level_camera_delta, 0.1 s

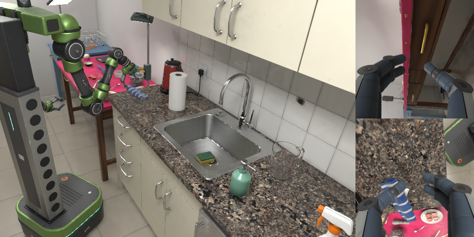R -272 730 1680, 4 100 4, -92 5 -39, 29, tips 0 -24 145, 12 22 146, -12 22 146. L -888 1063 2047, 66 0 75, 0 100 0, 32, tips 0 25 145, 12 -24 147, -12 -24 147. Base. Camera 1774, 2 50 87, 100 -5 0

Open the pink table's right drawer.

R500500500500500500501t500500500i500501500m500500500 L508504508500500500501t500500500i500500500m500500500 B500500500
